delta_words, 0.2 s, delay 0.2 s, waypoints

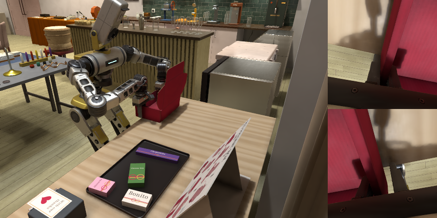R -124 638 1212, 1 100 1, -49 1 -87, 29. L -6 632 1431, 2 100 0, -48 1 -87, 9. Base. Camera 1445, 0 45 89, 100 0 0

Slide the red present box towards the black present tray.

R right 1 tipnear 1 tipleft 1 close 29 L down 5 away 3 tipaway 1 close 9 B500500500
